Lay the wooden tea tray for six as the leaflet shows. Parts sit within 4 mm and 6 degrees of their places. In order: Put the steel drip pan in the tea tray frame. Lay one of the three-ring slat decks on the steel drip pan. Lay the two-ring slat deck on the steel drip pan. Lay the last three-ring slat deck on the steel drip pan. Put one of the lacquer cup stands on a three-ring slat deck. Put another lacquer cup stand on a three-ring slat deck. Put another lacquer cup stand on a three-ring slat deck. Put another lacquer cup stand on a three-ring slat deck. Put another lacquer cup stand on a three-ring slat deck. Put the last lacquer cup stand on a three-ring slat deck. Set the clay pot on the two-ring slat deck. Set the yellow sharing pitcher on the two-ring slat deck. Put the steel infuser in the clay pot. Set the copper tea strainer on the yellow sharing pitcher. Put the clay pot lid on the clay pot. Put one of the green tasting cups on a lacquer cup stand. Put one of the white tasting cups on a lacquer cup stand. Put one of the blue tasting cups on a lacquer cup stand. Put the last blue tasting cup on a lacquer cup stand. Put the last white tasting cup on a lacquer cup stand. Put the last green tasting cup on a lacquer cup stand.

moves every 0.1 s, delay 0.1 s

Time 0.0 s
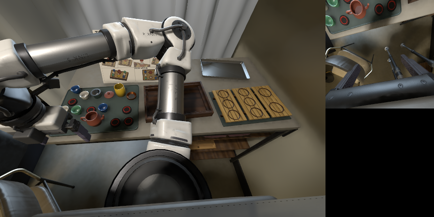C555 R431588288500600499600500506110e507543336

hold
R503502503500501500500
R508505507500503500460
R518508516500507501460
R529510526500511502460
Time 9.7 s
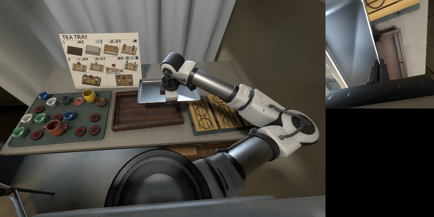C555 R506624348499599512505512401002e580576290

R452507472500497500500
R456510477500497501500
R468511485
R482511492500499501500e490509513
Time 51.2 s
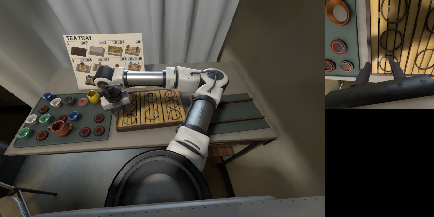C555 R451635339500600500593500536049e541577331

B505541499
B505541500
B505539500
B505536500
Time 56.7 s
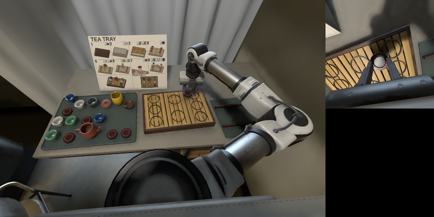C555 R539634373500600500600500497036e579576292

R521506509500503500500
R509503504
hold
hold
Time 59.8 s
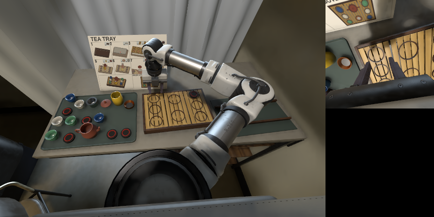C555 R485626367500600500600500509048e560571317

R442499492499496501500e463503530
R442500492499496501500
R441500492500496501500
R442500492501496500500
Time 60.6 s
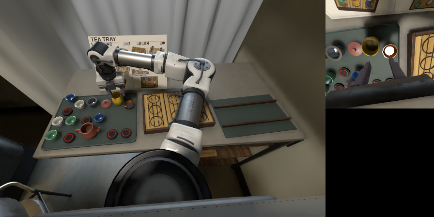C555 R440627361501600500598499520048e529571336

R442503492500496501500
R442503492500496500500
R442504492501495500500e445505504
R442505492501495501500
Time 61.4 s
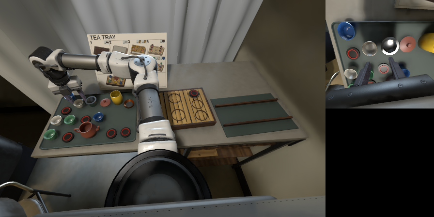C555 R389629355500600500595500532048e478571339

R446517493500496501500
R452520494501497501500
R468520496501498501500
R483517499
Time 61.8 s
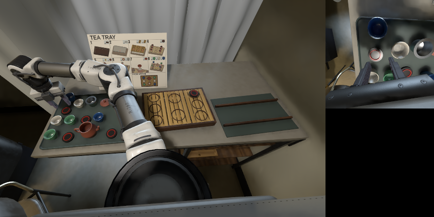C555 R371635352500600500593500536048e462573334

R495510501
hold
hold
R500500501
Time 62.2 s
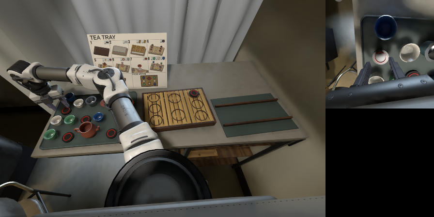C555 R369639352500600500593500537048e457576332

hold
hold
R501504500
R501508501
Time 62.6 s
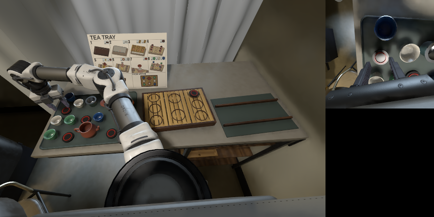C555 R369639352500600500593500537048e457576332

R501513501
R501515501
R501513500
R501509501
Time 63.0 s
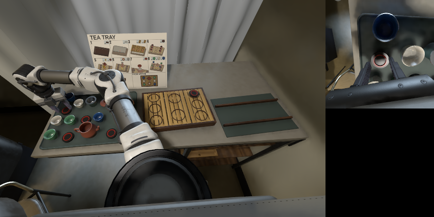C555 R369645352500600500593500537048e457578332

hold
R500502500
hold
R500500500500500500483
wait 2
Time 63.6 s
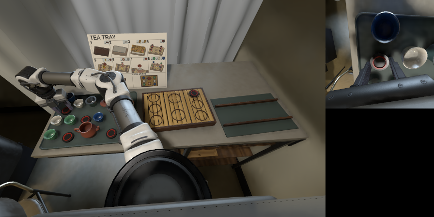C555 R369646353500600500593500537048e457579332

hold
hold
hold
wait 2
R500493500
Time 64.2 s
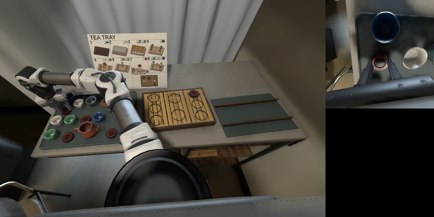C555 R370646353500600500593500537037e457579332

R500485500
R504475500
R512471500
R528472501500501499500
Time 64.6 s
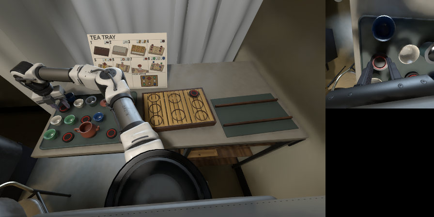C555 R371637353499600501593500537037e460574333

R543477502500502499500
R553483502499503500500
R556487502499503500500
R557491502499503499500
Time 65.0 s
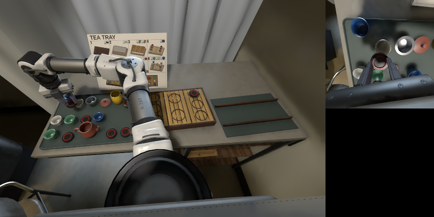C555 R388630353499600500594501534037e475571339

R557493502500503499500
R558494502500504499500
R558495502500504500500
R558496502499503500500
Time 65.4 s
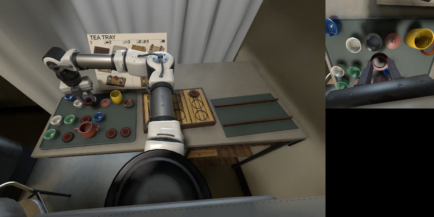C555 R411627354500600501596500529037e498568342

R557497502499503499500
R557498502499503499500
R557498502500503499500
R558499502500503500500
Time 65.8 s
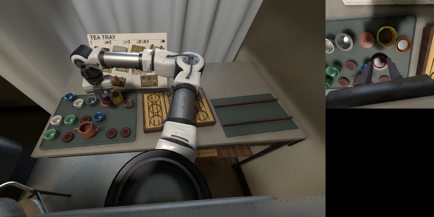C555 R435625354500600500597500525037e521567339

R558499502500503500500
R557499502500504499500
R557499502500504499500
R557500502499503499500
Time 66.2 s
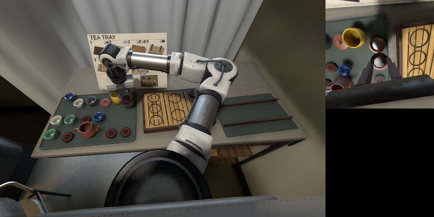C555 R458625355500600501598500520037e543567330

R557501502499503500500
R557502502500503500500
R557502502500503500500
R556502502500503499500
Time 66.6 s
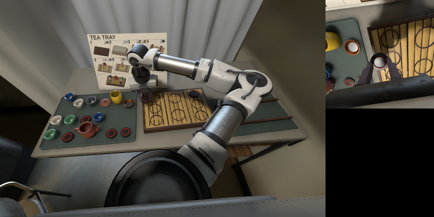C555 R482625356499600500599501516037e561567317

R556502502500504499500
R557503502500504499500
R557503502500503500500
R557504502500503500500e522507464
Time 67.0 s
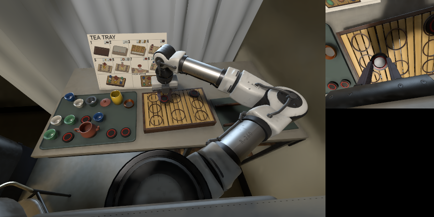C555 R505626356500600500599500511037e574568301

R556505502500503500500
R556506502500503499500
R556508502500503499500
R554508503500503499500
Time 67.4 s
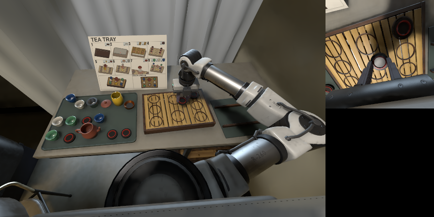C555 R528631357500600500600500507037e582573286

R548510502500503500500
R534511501500502500500
R520511501
R508507501
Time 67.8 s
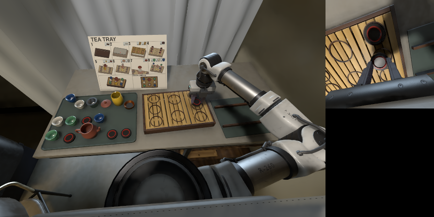C555 R546635358500600500600500503037e585574277

hold
R500500500
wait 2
R500503500
R499507500
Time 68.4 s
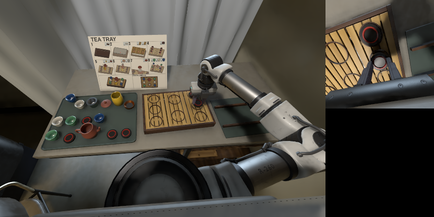C555 R547636358500600500600500503037e586575276

R499509500
R499508500
R500505500
R500502500500501500510
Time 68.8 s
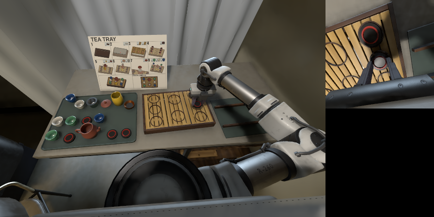C555 R547640358500600500600500503037e586576276

R500501500500501500508
hold
hold
hold
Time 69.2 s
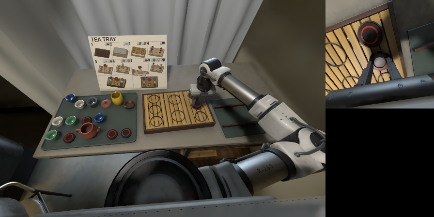C555 R547640358500600500600500503041e586577276

hold
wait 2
R500495500
R498489499500499500500
R488486494500497500500e501496502
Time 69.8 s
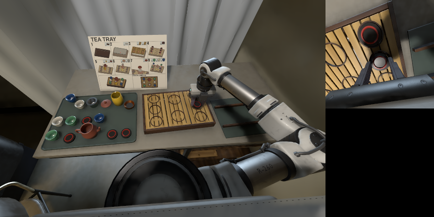C555 R546638358500600500600500503045e586575276

R475487489500494500503e500496502
R462489485500490500500e499496506
R453491481500488500500e497497511
R448494479500487500500
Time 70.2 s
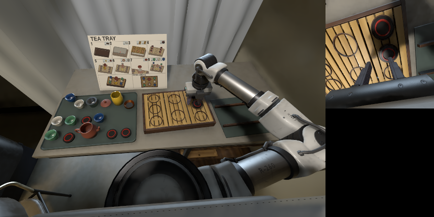C555 R538633354500600500599500511048e585573277

R448496478500487500500
R448497478500487500500
R448498478499487500500
R448499479499487500500
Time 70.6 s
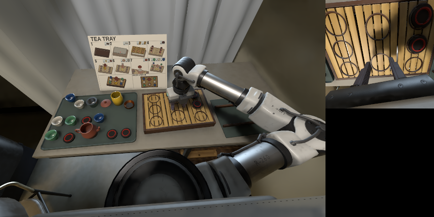C555 R516631345500600501596499529048e583572284

R448500479500488500500
R448502479500488501500
R448503478500487501500e476505538
R448504479499487501500e471507541
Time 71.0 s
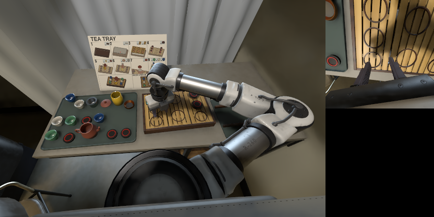C555 R495631336500600501589499545048e576571298

R448505479500487500500
R448507479500487500500
R449509479500488500500
R453513481500489501500
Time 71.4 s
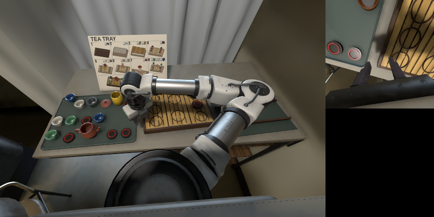C555 R470633327501600500578499563048e558573320

R459517483500490501500
R472517488499493501500
R485515494500496500500e483512510
R495509499
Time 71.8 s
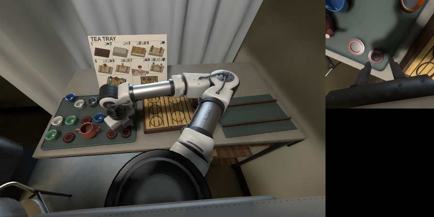C555 R456640320500600500569500572048e546577329

hold
R500500500
hold
R500501500
R500506499
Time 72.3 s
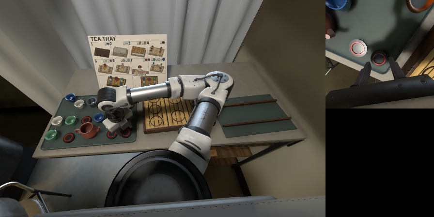C555 R455641320500600500569499573048e545578329

R499512499
R499514499
R499512500
R500507499
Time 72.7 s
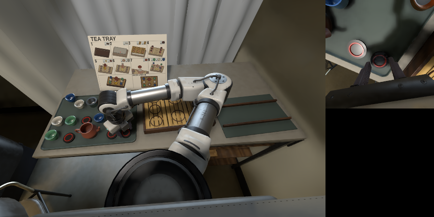C555 R455646320500600500569499573048e544580329

hold
hold
R500501500499500500483
hold
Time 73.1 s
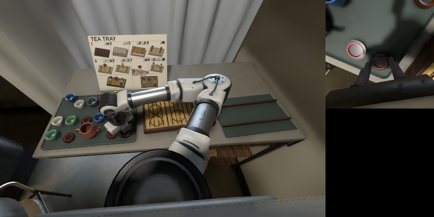C555 R455647320500600500569499573048e544580329

R500500500500500500500
hold
hold
hold
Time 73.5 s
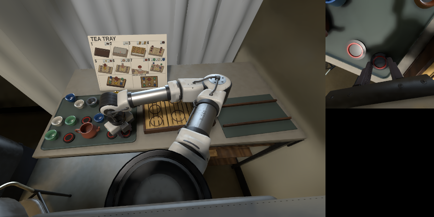C555 R455647320500600500569500573037e545580329

hold
hold
R501494501
R503486501
R512476502500503500500
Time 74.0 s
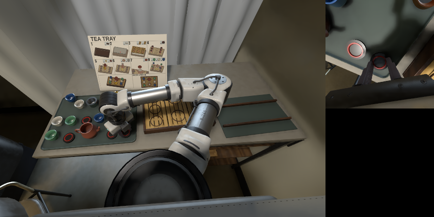C555 R455645320500600500569500573036e545580329

R524470505500506500500
R537472508500509500500
R546477509500511500500e545491464
R550484510500512500500
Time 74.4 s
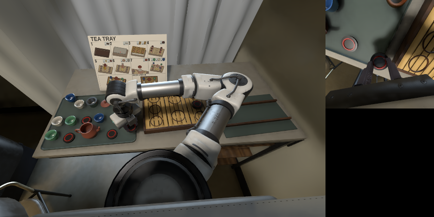C555 R469633323500600500577500564036e559573318

R552489511500512500500
R553493511500513499500
R553494512500513499500
R553496512500513499500
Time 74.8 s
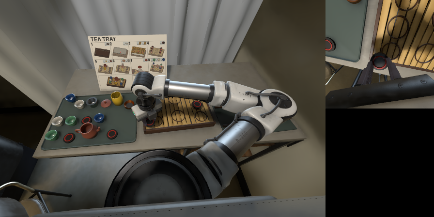C555 R488630327500600500586500551036e573572303

R553498512500513500500
R553500511500512500500
R553501511500512500500e516503455
R553503511500513499500e513505459
